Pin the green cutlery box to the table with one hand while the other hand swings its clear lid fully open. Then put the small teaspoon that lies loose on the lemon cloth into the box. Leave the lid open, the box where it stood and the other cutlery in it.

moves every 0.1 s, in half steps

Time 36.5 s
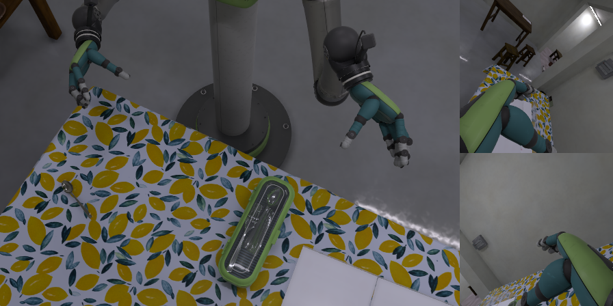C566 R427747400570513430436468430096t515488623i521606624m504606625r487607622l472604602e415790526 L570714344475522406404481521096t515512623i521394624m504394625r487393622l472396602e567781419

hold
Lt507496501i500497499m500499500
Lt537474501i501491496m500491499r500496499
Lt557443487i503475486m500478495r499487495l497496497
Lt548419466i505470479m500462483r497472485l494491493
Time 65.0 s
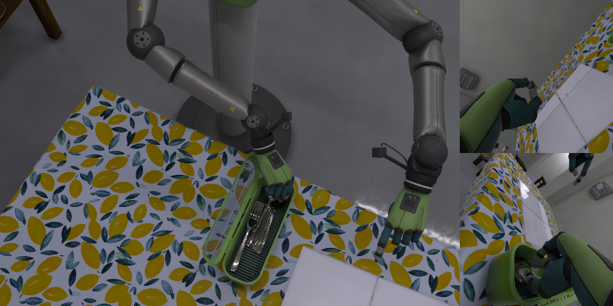C566 R531812356491592462563476426015t515526624i515568626m506543572r490541564l478540558e448752435 L593778316503590456551537578000t532422594i528390621m505459564r490462559l478463554e620752438

Rm500500502e501508504
R500498500r500500501
R500496500e500512507
R500492500e500514507
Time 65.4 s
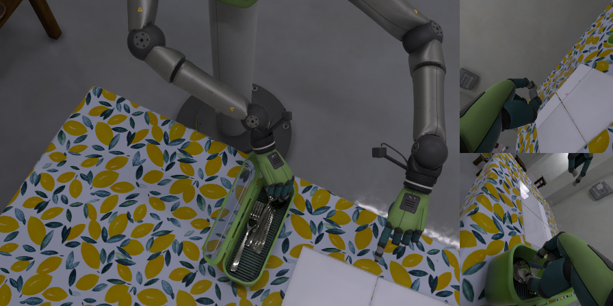C566 R531811356491592462563476426015t515526624i515568626m507543574r490541566l478540559e448754436 L593778316503590456551537578000t532422594i528390621m505459564r490462559l478463554e620752438

R500490500e499510506
R500478500e495506504
R501462502e493500500
R501446504
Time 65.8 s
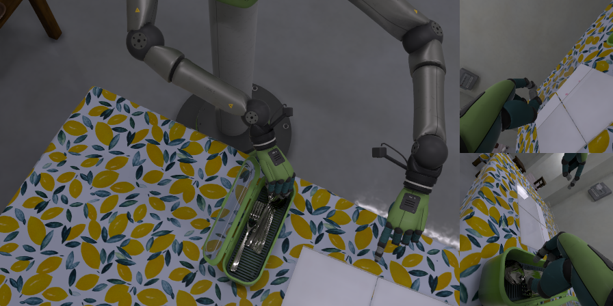C566 R531805356491592462563476426015t515526624i515568626m507544574r490541566l478540559e447755436 L593778316503590456551537578000t532422594i528390621m505459564r490462559l478463554e620752438

R497430507
R496426522e469472485
R494434546e461472487
R490440569e455482493
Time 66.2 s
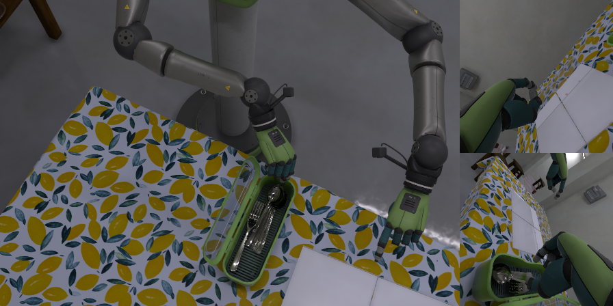C566 R530789364492592462563475427015t515526624i515568626m507544574r490541566l478540559e441750434 L593778316503590456551537578000t532422594i528390621m505459564r490462559l478463554e620752438

R488448583e457494502
R488456583
R489464570
R491478546
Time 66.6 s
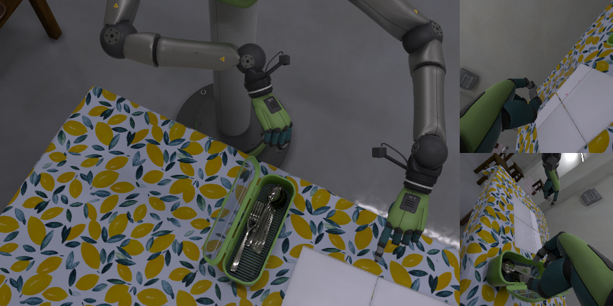C566 R527780380492592461563475427015t515526624i515568626m507544574r490541566l478540559e432749434 L593778316503590456551537578000t532422594i528390621m505459564r490462559l478463554e620752438

R498490521
hold
hold
hold
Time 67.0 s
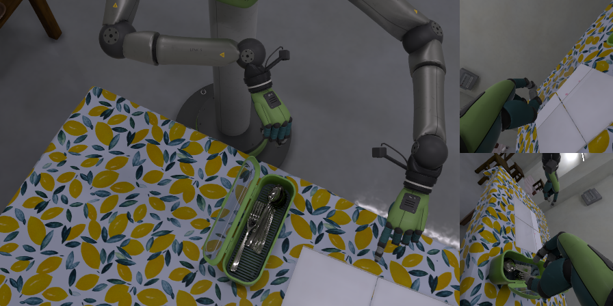C566 R527779381491592462563475426015t515526624i515568626m507544574r490541566l478540559e432749434 L593778316503590456551537578000t532422594i528390621m505459564r490462559l478463554e620752438

hold
hold
hold
hold
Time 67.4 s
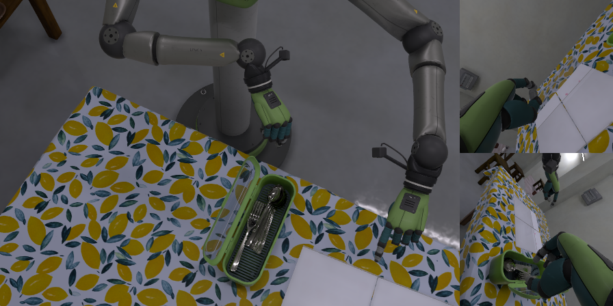C566 R527779381491592462563476426015t515526624i515568626m507544574r490541566l478540559e432749434 L593778316503590456551537578000t532422594i528390621m505459564r490462559l478463554e620752438

hold
hold
hold
hold
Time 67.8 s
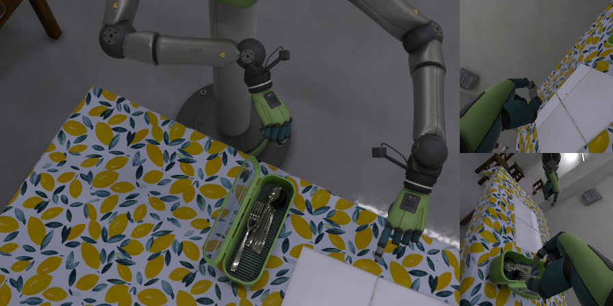C566 R527779381491592462563476426015t515526624i515568626m507544574r490541566l478540559e432749434 L593778316503590456551537578000t532422594i528390621m505459564r490462559l478463554e620752438

done
